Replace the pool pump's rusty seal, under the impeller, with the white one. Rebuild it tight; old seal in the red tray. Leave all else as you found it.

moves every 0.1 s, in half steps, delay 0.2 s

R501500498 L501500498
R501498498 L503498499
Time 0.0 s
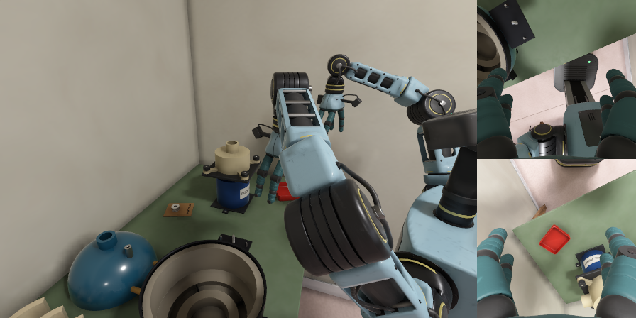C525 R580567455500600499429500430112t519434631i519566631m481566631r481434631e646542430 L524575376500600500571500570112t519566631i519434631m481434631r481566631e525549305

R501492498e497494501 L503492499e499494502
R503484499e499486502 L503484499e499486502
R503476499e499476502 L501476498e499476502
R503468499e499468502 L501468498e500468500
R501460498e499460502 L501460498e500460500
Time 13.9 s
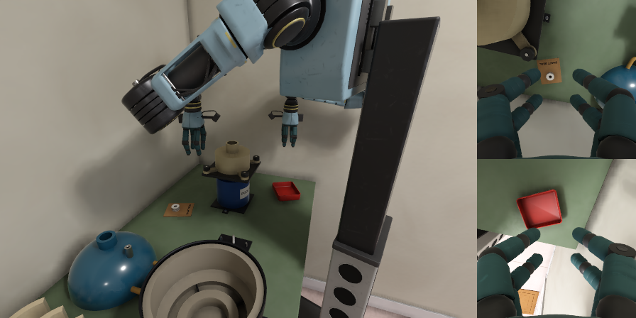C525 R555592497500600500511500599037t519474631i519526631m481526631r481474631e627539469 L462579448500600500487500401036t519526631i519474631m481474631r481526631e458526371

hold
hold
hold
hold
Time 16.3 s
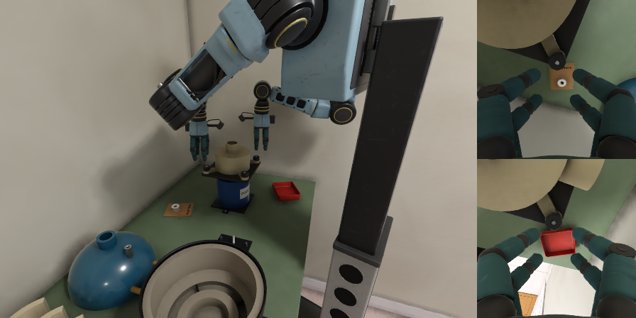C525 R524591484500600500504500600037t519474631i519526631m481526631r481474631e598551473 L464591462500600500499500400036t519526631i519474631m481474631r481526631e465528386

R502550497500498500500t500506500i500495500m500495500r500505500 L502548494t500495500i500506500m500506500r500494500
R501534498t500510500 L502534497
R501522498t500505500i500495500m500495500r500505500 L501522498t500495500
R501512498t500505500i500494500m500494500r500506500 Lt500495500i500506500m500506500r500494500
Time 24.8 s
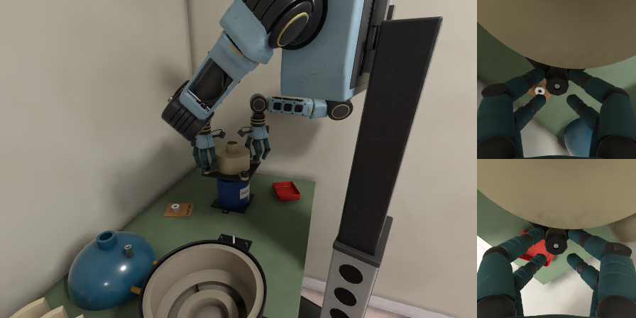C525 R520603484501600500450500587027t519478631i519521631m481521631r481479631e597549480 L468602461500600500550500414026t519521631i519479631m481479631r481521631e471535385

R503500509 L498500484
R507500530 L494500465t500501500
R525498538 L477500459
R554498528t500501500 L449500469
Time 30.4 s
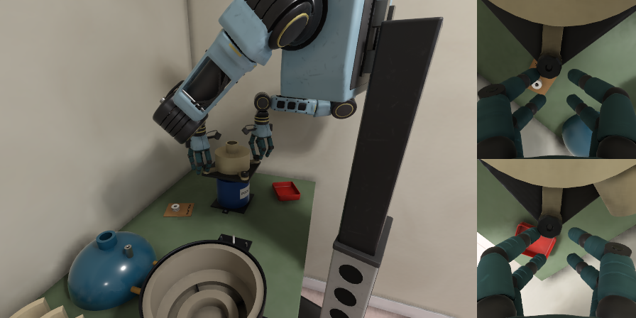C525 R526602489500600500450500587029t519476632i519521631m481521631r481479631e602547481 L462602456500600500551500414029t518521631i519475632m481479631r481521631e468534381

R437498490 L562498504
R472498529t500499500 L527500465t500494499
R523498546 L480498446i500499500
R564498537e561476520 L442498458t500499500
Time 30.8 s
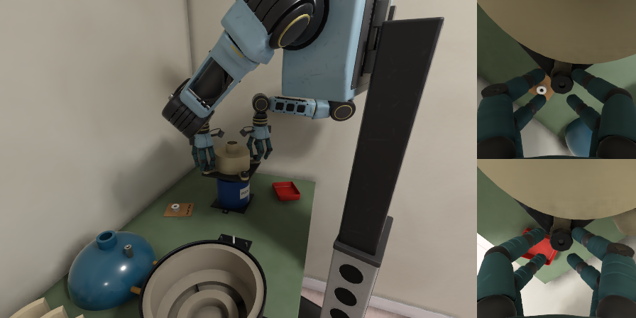C525 R521602484500600500450500587029t518479631i519524632m481521631r481479631e597550479 L468602462500600500550500414028t518524631i519479631m481479631r481521631e471534386

R566498505 L440498490
R531498470t500507499 L475500531i500508499
R481500452 L522498550
R438500460t500501500 L560498539i500502500
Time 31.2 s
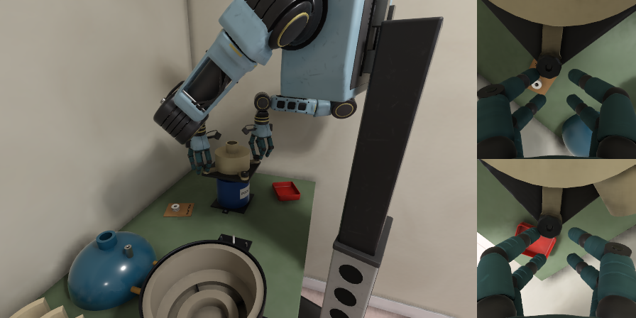C525 R526602489500600500450500587029t518476632i519521631m481521631r481479631e602547481 L463602456500600500551500414030t518521631i519475632m481479631r481521631e468534380

R437500490 L562498504
R472498529 L527500465t501494499
R522496547 L480500446
R563496536 L442498458t500499500e471490464
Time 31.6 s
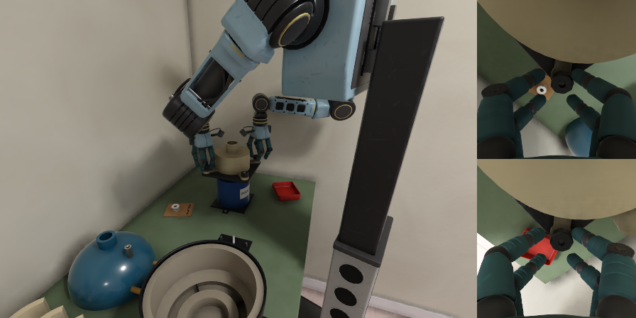C525 R521602484500600500450500587029t519479631i519524632m481521631r481479631e597549479 L468602462500600500550500414028t518523631i519479631m481479631r481521631e471534387

R566498505 L440500490
R532500468t499507498 L475500531t500501500i500508498
R481500452 L522498550i500504499
R438500463t500501500 L562498537
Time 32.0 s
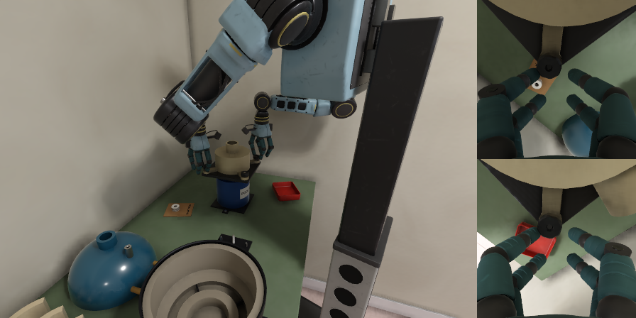C525 R526602489500600500450500587029t519476632i519521631m481521631r481479631e602547481 L463602456500600500551500414030t519521631i519475632m481479631r481521631e468534381

R436498492 L562498504
R472498529 L527498465t500494499
R521498545 L480498446
R564498534 L442498458t500499500
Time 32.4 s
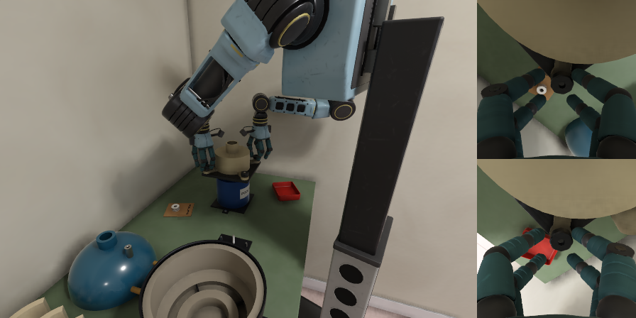C525 R521602484500600500450500587029t518479631i519524632m481521631r481479631e597549479 L468602462500600500550500414029t519524631i519479631m481479631r481521631e471534386

R566500505 L440500490
R531500470t499507498 L475500531
R488500456 L516498549
R456498472t500501500 L544498528i500501500
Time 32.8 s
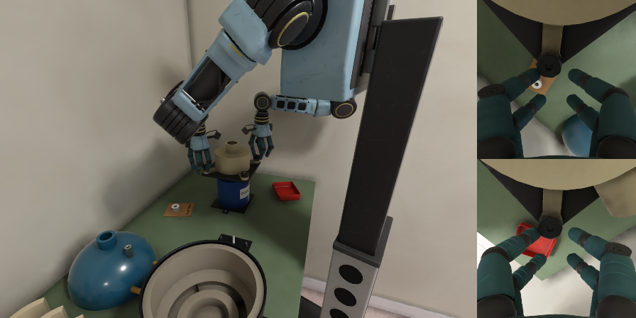C525 R526602489500600500450500587029t519476632i519521631m481521631r481479631e602547481 L462602456500600500551500414029t519521631i519476632m481479631r481521631e468534380

R453498488t500499500 L548498507
R466498497 L532500495t500493499
Ri500496499
R496498500i500499499 Lt500499500
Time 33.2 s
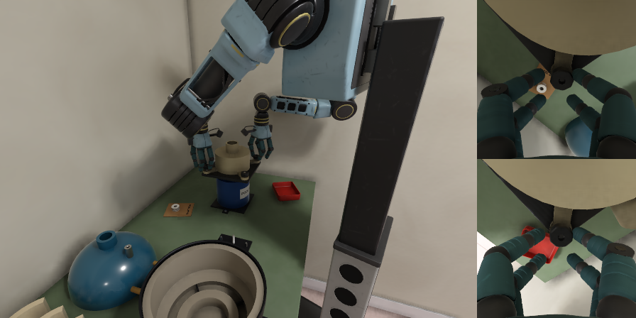C525 R523602484500600500450500587029t518479631i519524632m481521631r481479631e599549479 L466602461500600500550500414029t519524632i519479631m481479631r481521631e470534386

hold
Lt500501500
hold
hold
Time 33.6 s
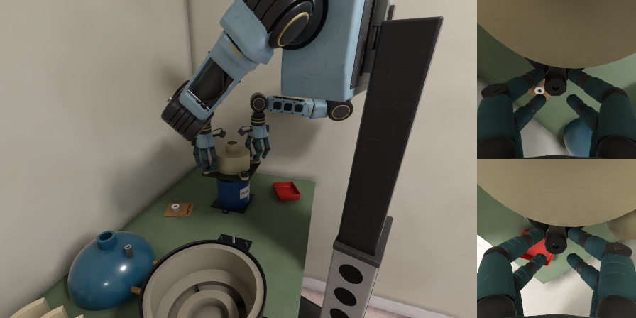C525 R521602484500600500450500586027t518479631i519521631m481521631r481479631e597549479 L468602461500600500551500414026t519521631i519479631m481479631r481521631e471535385

R504500519 L496498476
R515500536 L488498459e479500463
R541500536 L461498461
R562498519i500500501 L442500479
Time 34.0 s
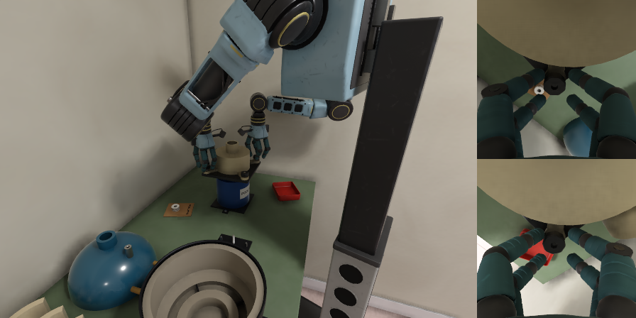C525 R521602486500600500450500586027t518478631i519521630m481521631r481479631e597549479 L468602459500600500551500414027t519522631i519479631m481479631r481521631e471535385

R541500484t500507499 L460502514i500509499
R503500452t500505499 L498500547i500507499
R458500451t500501500 L546498547i500502500
R434498474 L569498523
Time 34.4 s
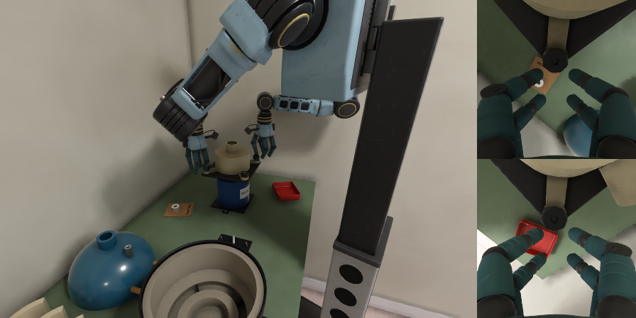C525 R527602488500600500450500586027t518478631i519521631m481521631r481479631e603547480 L461602458500600500551500414028t519522631i519478632m481479631r481521631e468533381

R455500511 L546498484t500494499i500499500
R493498541i500494498 L507500452t500496499
R531498537i500498499e529484521 L469500456t500499500
R551498514 L454498480
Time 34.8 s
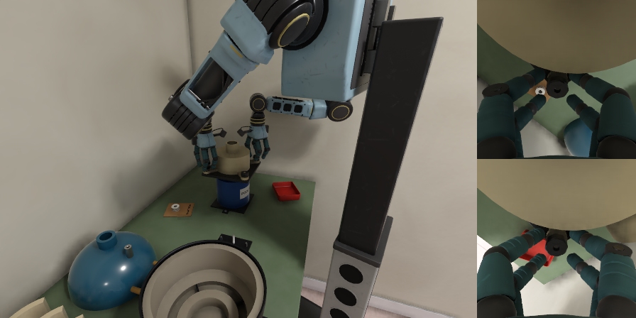C525 R520602485501600500450500587028t518479631i519523632m481521631r481479631e596550478 L469602461500600500550500414027t518522631i519479632m481479631r481521631e471534386

R546498503 L463500495i500506499
Rt500507499 Li500508498
Rt500503499 Li500504499
R504500498t500501500 L496498500
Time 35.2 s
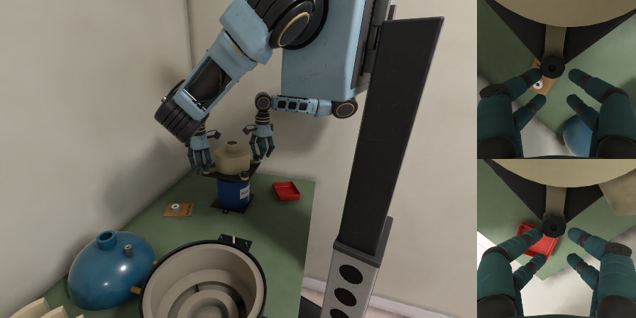C525 R526602488500600500450500586027t519478631i519521631m481521631r481479631e601548481 L463602457500600500551500414029t518521631i519477632m481479631r481521631e468534381

Rt500499500 Li500499500
Li500499500
hold
hold
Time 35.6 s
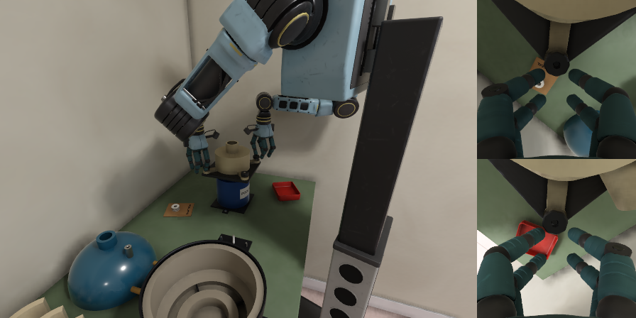C525 R526602488500600500450500586026t519479631i519521631m481521631r481479631e603547481 L462602457500600500551500414026t518521631i519479631m481479631r481521631e468534382

Re494510480
Re491520459
Re486526441
hold
hold
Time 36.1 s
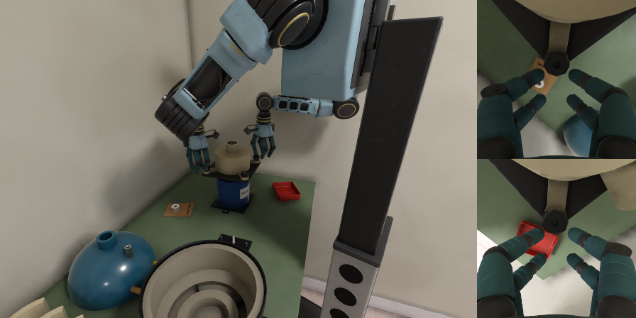C525 R527602488500600500450500586026t519479631i519521631m481521631r481479631e602548478 L462602457500600500551500414027t518521631i519478631m481479631r481521631e468534382

hold
hold
R493500496500494500500t500497500i500503500m500503500r500497500 L509500504500498500500t500503500i500498500m500497500r500503500
R484500492500486500500 L519502508500496500500
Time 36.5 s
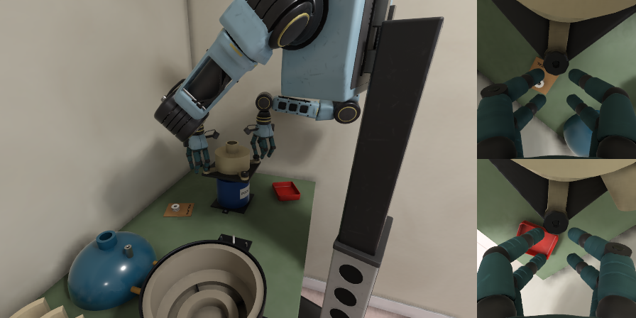C525 R526602488500600500450500586026t519479631i519521631m481521631r481479631e601551473 L462602457500600500551500414027t518521631i519478631m481479631r481521631e468534382

R480500490500480500500 L523500508500494500500i500498500
R482500491500478500500 L519500508
hold
Rt500505500i500495500m500495500r500505500 Lt500494500i500505500m500506500r500494500
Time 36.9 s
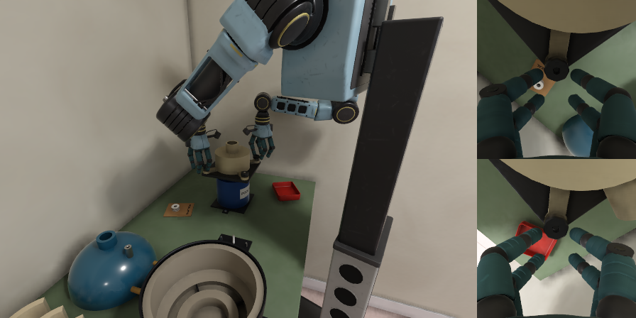C525 R525602487500600500445500584032t519476631i519523631m481524631r481476631e600551473 L464602458500600500552500415031t518524631i519477631m481476631r481524631e469534383

hold
Lt500494500i500505500
Rt500505500i500495500m500495500r500505500 Lt500496500i500505500m500505500r500495500
Rt500507498i500490497m500490497r500510497 Lt500489496i500516494m500516494r500484494
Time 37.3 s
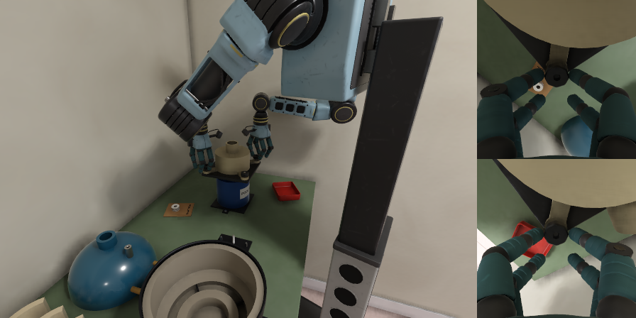C525 R523602487500600500440500580026t519479631i519521631m481521631r481479631e599551474 L465602459500600500553500415025t518520631i519479631m481479631r481521631e470534383

Rt500520491i500470485m500471485r500529485 Lt500480490i500530485m500529485r500471485
R501500498500498500500t500530482i500456469m500459470r500541470 L501500498500498500500t500478489i500533482m500529483r500471483
R500500500500496500500t500527485i500460473m500469478r500531478 L502500497500494500500t500483493i500527487m500514492r500486492
R499498502500488500500t500523488i500463477m500479486r500521486 L502498497500486500500t500486495i500524489m500510495r500490495
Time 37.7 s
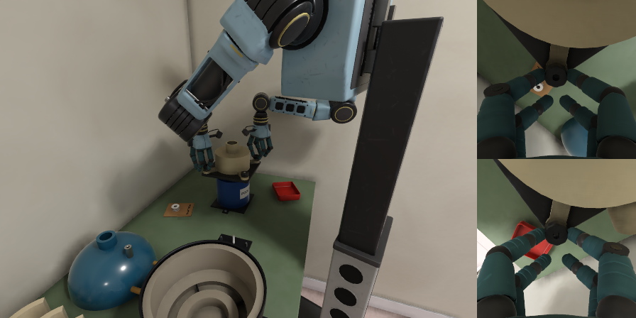C525 R523602487500600500440500580021t519482631i519518631m481510628r481490628e599551474 L465602459500600500553500415020t518517631i519481631m481493627r481507627e470534383

R495498504500462500500t500521490i500465479m500481488r500520488 L504498493500462500500t500487495i500523490m500509496r500491496
R491496506500436500500r500519488 L507496490500436500500m500508496r500492496
R490490508500420500500 L510492488500422500500t500487495i500522490m500508496r500492496e508512488
R491482506500422500500 L512484489500422500500t500488495i500521491m500507496r500493496
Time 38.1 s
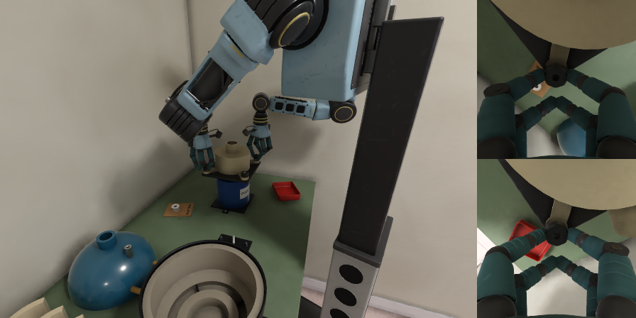C525 R523602487500600500434500575019t519483629i519518631m481505625r481495625e598550476 L465602459500600500559500419020t518517630i519481631m481494627r481506627e470535383

R493464503500446500500 L508470491502444501500t500488496m500506497r500494497
R500450504500476500500 L504458491i500520492
R513444513500526500500 L492450476500486500500i500521491m500507497r500493497
R530450527500568500500 L482458458500492500500m500507496r500493496
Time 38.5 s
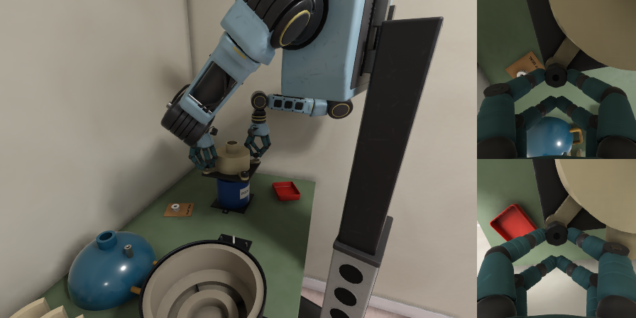C525 R522600488501600500410500543019t519483629i519518631m481505625r481495626e597548482 L467600457500600500586500449020t518517630i519481631m481494627r481506627e471537381

R543476537500602500500 L471500438500492500500
R547506542502620501500 L466548428500492500500
R546538544500626500500 L465588422498492499500
R543564544501630498500 L465608425498492499500
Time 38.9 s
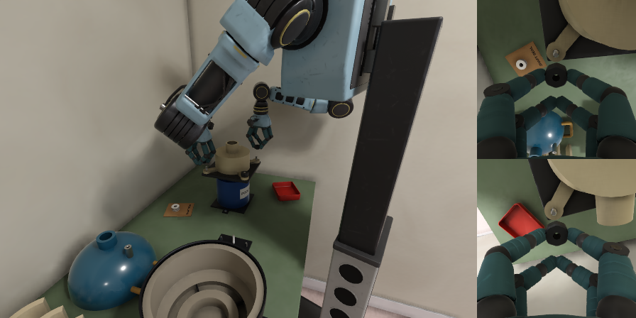C525 R525592492500600500423500564019t519483629i519518631m481505625r481495626e600548482 L465594452500600501590500455020t518518631i519481631m481494627r481506627e469536375

R537588546501630498500 L467618429500492500500
R533606545503630499500 L470622433500492500500
R526624545503628499500 L470624436
R522638543503624499500 L473624439501494503500
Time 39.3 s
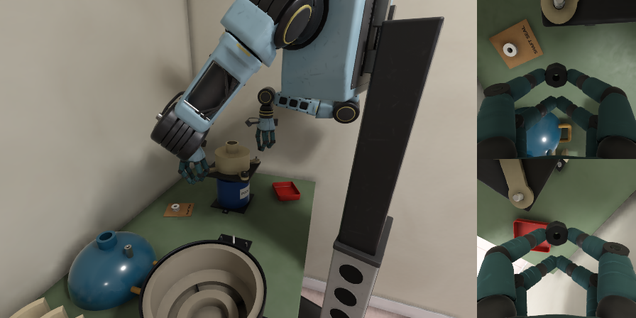C525 R531600499500600499483501598019t519483629i519518631m481505625r481495626e602551472 L459609441501600500592499460020t518518631i519481631m481494626r481506626e470539366

R513650542503614499500 L477618447501494503500t500487495i500522490m500508496r500492496e519514503
R507652538503600499500 L482610455
R500636529502576501500 L487592468502496501500
R495614518503552502500 L493574481
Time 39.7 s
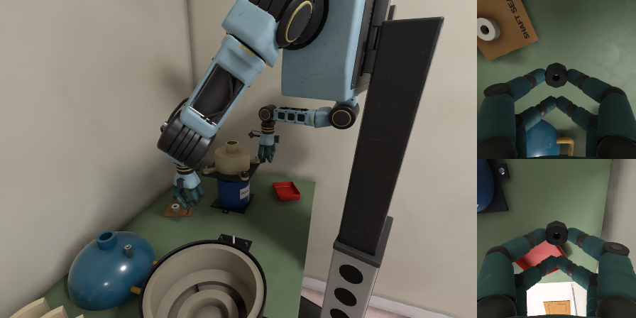C525 R534621507501600499549501587019t519483629i519518631m481505625r481495626e595554463 L455629431500600500593500463020t518518631i519481631m481494626r481506626e473542364

R495586511503528502500 L498554489t500486495i500522490m500509496r500491496
R498564503 L502540494
R500542500 L502528497
R499528497t500516493i500472485m500485491r500515491 L501518498t500490496i500517493m500506497r500494497
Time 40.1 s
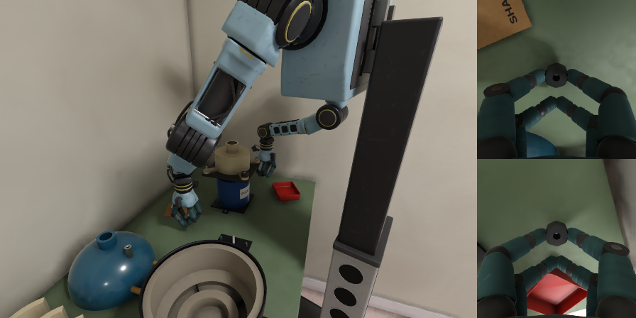C525 R534641511500600499577500564019t519483629i519518631m481505625r481495626e585554464 L453643427500600500594500465020t518518631i519482631m481494626r481506626e477544368

R499516497t500506498i500490496m500495497r500505497 L500510500t500496499i500506498m500502499r500498499
Rt500499500i500501500m500501500r500499500 Lt500501500i500499500m500499500r500501500
Rt500497500i500503500m500503500r500497500 Lt500503500i500497500m500497500r500503500
Rt500495500i500505500m500505500r500495500 Lt500505500i500495500m500495500r500505500
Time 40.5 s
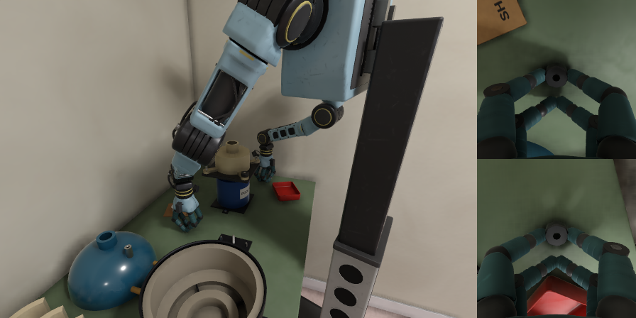C525 R534647511500600500578500563020t519482630i519518631m481505626r481495626e582554465 L453647427500600500594500465021t518518631i519481631m481494627r481506627e478544372

Rt500493501i500506500m500512503r500488503 Lt500508500i500493500m500487502r500513502
Rt500494501m500514504r500486504 Lt500505500i500495500m500486503r500514503
Rt500497501i500502500m500513504r500487504 Li500498500m500487503r500513503
Rm500509503r500491503 L501500498m500491502
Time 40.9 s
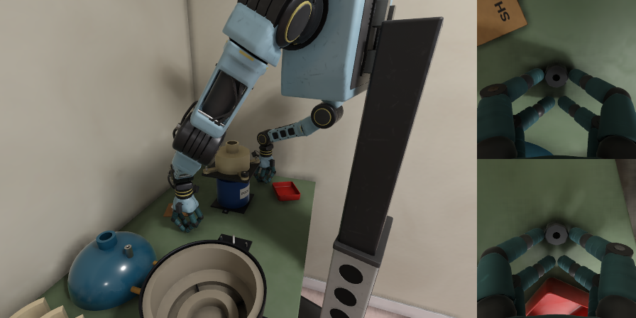C525 R533647511500600500577500563030t519477630i519523631m481511626r481489626e582554465 L453647427500600500594500465031t518523631i519476631m481489627r481511627e478544372

Rm500506502r500494502 Lr500505501
Lm500497501r500503501
hold
hold
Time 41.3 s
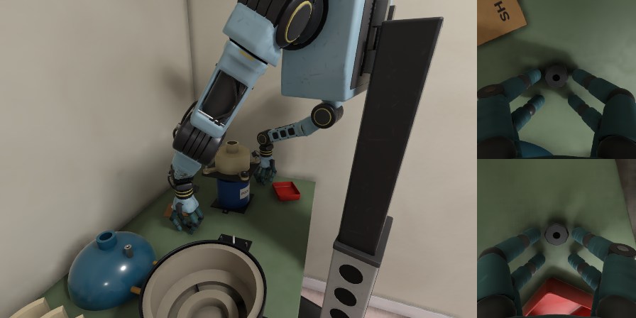C525 R533647511500600500577500563035t519474631i519526631m481523631r481477631e582554465 L453647427500600500594500465036t518526631i519474631m481476630r481523630e478544372

hold
R501478498i500501500m500501500r500499500 L501486498
R500452500 L503470499m500499500r500501500
R500408500500498500500 L506444499
R494374501500492500500 L510424499
R486348503500478500500 L522404502500498500500
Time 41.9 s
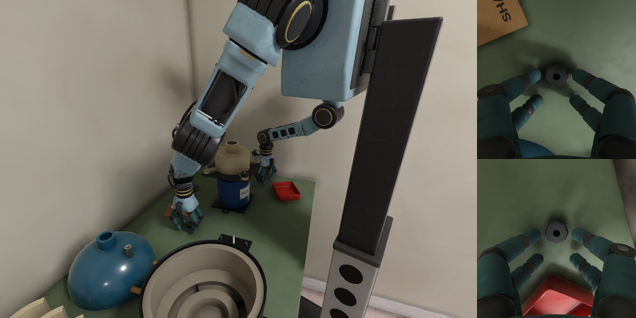C525 R533644512500600500577500563036t519474631i519526631m481525631r481475631e583554464 L453646427500600501594500465036t518526631i519474631m481475631r481525631e478544371

R476338504500462500500e522496514 L536394507498494499500e473484449
R460338507499440497500e509492541 L550392511498492499500
R446344510499420497500 L562396514498490499500
R430354509499398497500 L573400519498490499500
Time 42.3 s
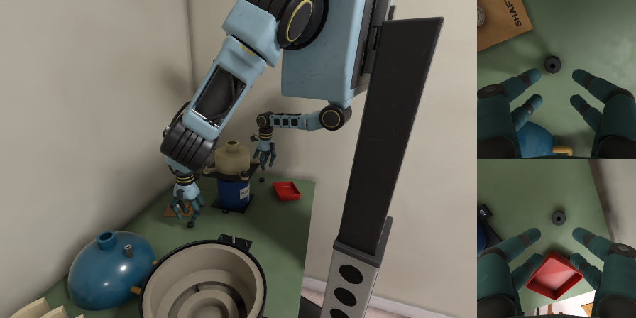C525 R531623512499600501571500570036t519474631i519526631m481526631r481474631e588555462 L456632428500600501594501466036t518526631i519474631m481474631r481526631e474543361

R419368507498382499500 L580404521498488499500
R412386503498372499500 L587410523500488500500
R408402498498368499500 L592414524500488500500
R406420491498368499500 L596418524500486500500
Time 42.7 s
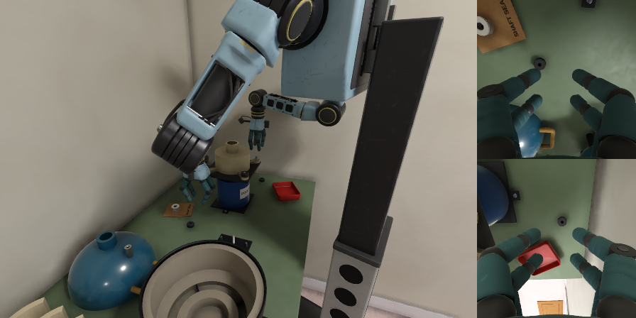C525 R521600513500600501529499596036t519474631i519526631m481526631r481474631e586552473 L466616431500600500596500471036t518526631i519474631m481474631r481526631e473542357

R402434486500368500500 L598422525498486499500
R400450478500368500500 L602426526498486499500
R400464471500366500500 L604430527498486499500
R399488461500368500500 L604438527501486498500
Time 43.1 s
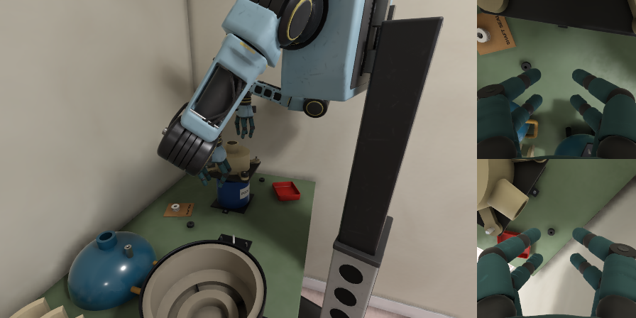C525 R506586512500600500459500591036t519474631i519526631m481526631r481474631e576546485 L480603435499600500597501478036t518526631i519474631m481474631r481526631e475543359

R403514454500374500500 L600450526501486498500
R425546458500398500500 L587472523500486500500e534514543
R447566468499430502500 L570494517
R473556480499460502500 L544504509500494500500
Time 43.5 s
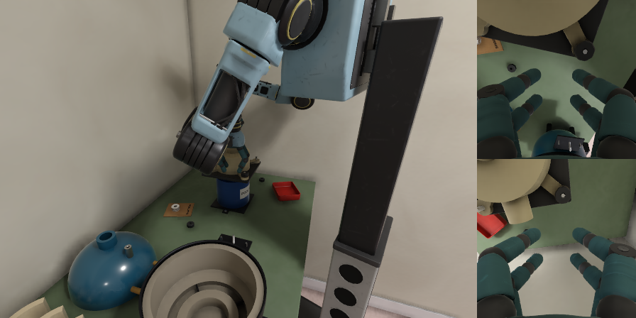C525 R490583507501600500409500541036t519474631i519526631m481526631r481474631e564540490 L496593440500600500599500485036t518526631i519474631m481474631r481526631e481547365

R488534490
L509502501
hold
hold
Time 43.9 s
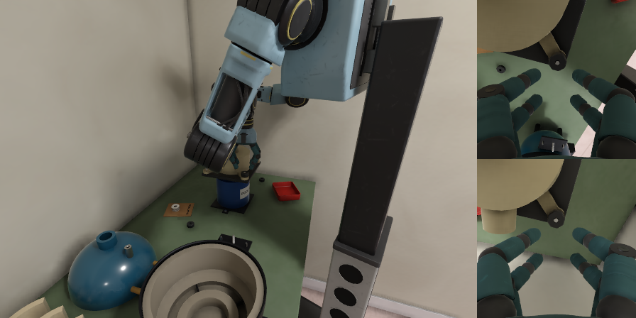C525 R483592503500600500401500511036t519474631i519526631m481526631r481474631e559538489 L505592443499600500599501490036t518526631i519474631m481474631r481526631e484548370

hold
R499512497500488500500 L503512499500486500500
R500526496500478500500 L503526499500474500500
R499540494500478500500 L504540500500474500500
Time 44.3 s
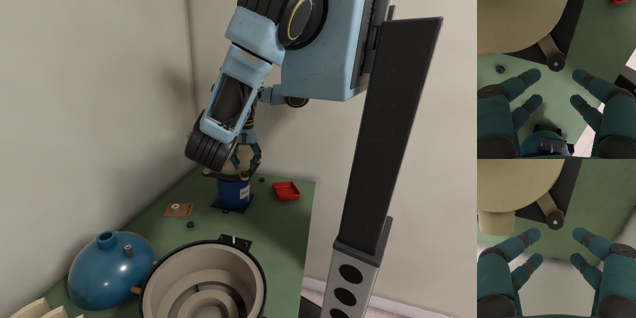C525 R483592503500600500400500510036t519474631i519526631m481526631r481474631e559538489 L505592443500600500599500490036t518526631i519474631m481474631r481526631e485548370

R500548496 L503548499
R502544497 L502546497
R501536498t500505500i500495500m500495500r500505500 L502538497t500495500i500505500m500506500r500495500
R501524498502498501500t500510500i500490500 L501524498t500490500m500510500r500490500
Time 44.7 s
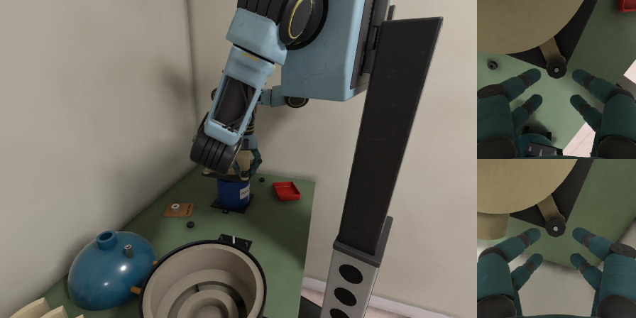C525 R483599502500600500400500499036t519474631i519526631m481526631r481474631e558538488 L506598443500600500600500502036t518526631i519474631m481474631r481526631e487549369

R501514498t500504500m500495500r500505500 L501514498t500493500i500505500
Rt500504500i500496500m500495500r500505500 Lt500496500i500505500m500505500r500495500
Rt500498500m500495500r500505500 L499502497500498500500t500501500i500505500m500503500r500497500
R498502499500492500500t500506498i500490497m500491497r500509497 L501502498500492500500t500496499i500507498m500507498r500494498
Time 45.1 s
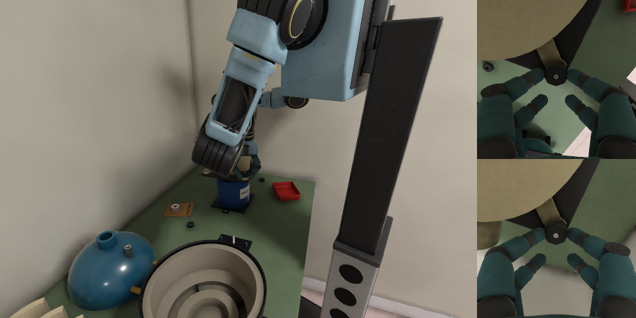C525 R483603502500600500400500498024t519480631i519519631m481521631r481479631e558539487 L506603443500600500600500502024t518519631i519479631m481482631r481518631e488550369

R498500499500482500500t500520492i500470485m500472486r500528486 L504502498500480500500t500484494i500523490m500522490r500478490
R494500498500456500500t500531483i500456470m500460472r500541471 L508502498500456500500t500474488i500534481m500534480r500466480
R491498496500430500500t500532482i500457469m500465474 L512500500500430500500t500474487i500535480m500530481r500470481
R487498494500406500500t500530484i500459472m500474481r500526481 L515500503500408500500t500477489i500533482m500521487r500479487e548516500
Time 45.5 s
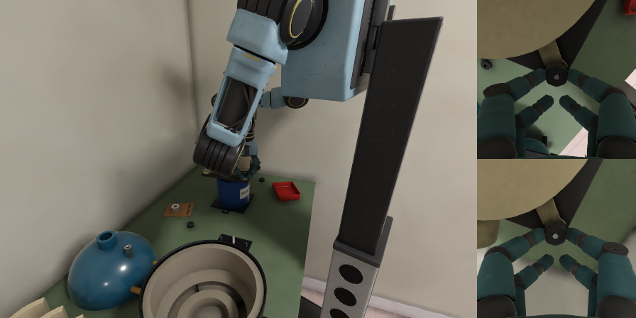C525 R483603502500600500400500493020t519481630i519517630m481506626r481494626e557538487 L506603443500600500600500508020t518518631i519482630m481493627r481507627e489550368

R487498491500400500500t500522490i500468482m500481488r500519488 L516498505500400500500t500483493i500524489m500515492r500485492e552514500
R488498492500424500500t500507498i500488496m500493497r500507497 L512498503500424500500t500494498i500509497m500505497r500495497
R494498494501456498500t500499500i500501500m500501500r500499500 L506498502500456500500t500501500i500499500m500499500r500501500
Rt500497500i500503500m500503500r500497500 Lt500504500i500497500m500497500r500503500
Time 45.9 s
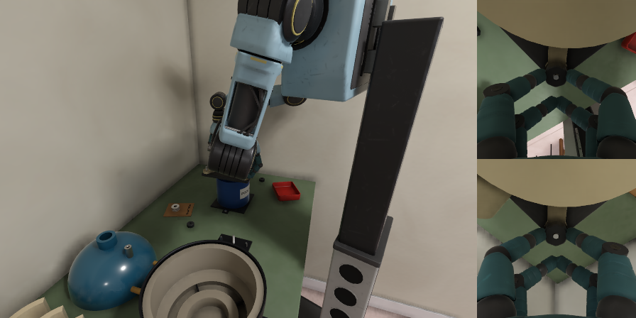C525 R481603502500600500415500448019t519482630i519517630m481505625r481495626e556536489 L508603444500600500585500553020t518517630i519481631m481495627r481506627e496552368

Rt500496500i500505500m500504500r500496500 L501500498t500505500i500496500m500495500r500505500
R501498498 Lt500507500i500494500m500488502r500512502
Rt500498500 Li500496500m500486503r500513503
Ri500502500m500508502r500492502 Lt500502500i500498500m500487503r500512503
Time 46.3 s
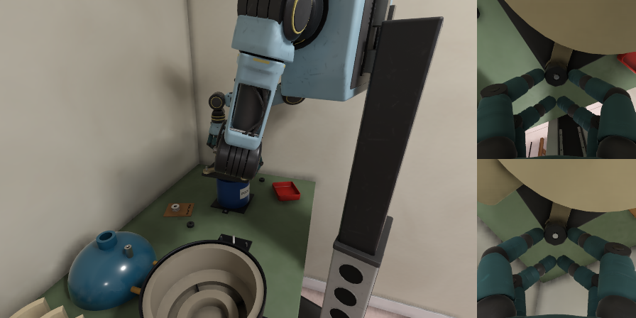C525 R480603501500600500422500437027t519478630i519521631m481508626r481492626e555535489 L508603444500600500577500563028t518522630i519478631m481491627r481509627e499553368

Ri500502500m500511503r500489503 Lt500500501r500508502
Rt500499501m500512504r500488504 Lm500495502r500505502
Rm500509503r500491503 Lm500497501r500503501
Rm500506502r500494502
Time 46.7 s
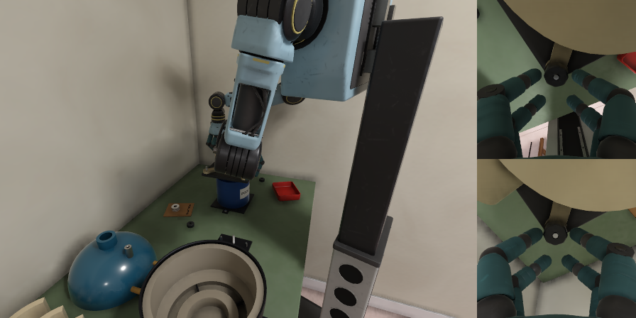C525 R480603501500600500422500437031t519476630i519523631m481516628r481484628e555535489 L508603444500600500577500563034t518525631i519475631m481478630r481522630e499553368

R501500498r500496501 L502500497
R498500503 L504500493r500501500
R495498508t500501500r500499501 L509500487t500496500i500504500m500503500r500498500
R490498515500508500500t500507498i500491498m500491498r500510498 L513498480500508500500t500492498i500510498m500510498r500490498
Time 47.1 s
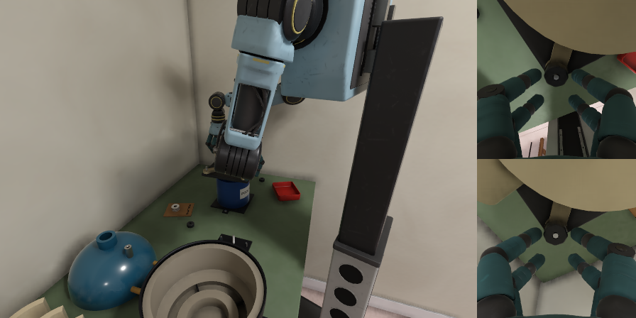C525 R480603501500600500422501437033t519476631i519524631m481523630r481477631e555535489 L508603444500600500577500563034t518525631i519475631m481476631r481524631e499553368

R489498521500516500500t500503500i500497501m500498501r500503501 L514498475500516500500t500497500i500503500m500503500r500498500
R494498517499524502500t500509497i500486496m500487496r500513496 L508500477500524500500t500491497i500512496m500512496r500487496
R502498511500526500500t500499501i500502501m500502501r500498501 L498500484500526500500t500502501i500498501m500497501r500503501
R526498500 L476500496500520500500r500503501
